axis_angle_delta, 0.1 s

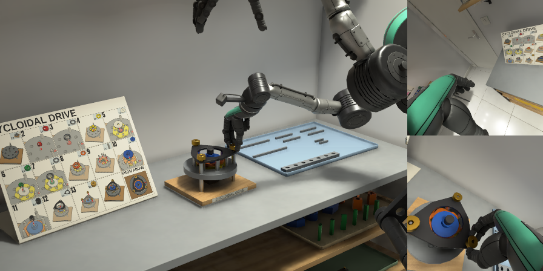R 490 -324 933, 1 0 -100, 38 -92 1, 18, tips 14 30 124, 24 64 125, 6 62 125, -10 43 56, -22 42 51. L 540 188 1366, 0 1 -100, -100 0 0, 96, tips 15 12 123, 21 -106 124, 4 -106 125, -13 -107 122, -28 -104 102. Base. Camera 624 1385 1572, -2 -94 -34, -100 3 0

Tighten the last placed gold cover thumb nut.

right position: 0.1 0.0 0.0; rotation: 0.00 0.00 1.00 14.3; gripper: 2.0; thumb: 0.0 -0.2 0.0; index: 0.0 0.1 0.0; middle: 0.0 0.1 0.0; ring: 0.0 0.0 0.0; little: 0.0 0.0 0.0
left position: 0.0 0.0 0.0
base: 0.0 0.0 0.0
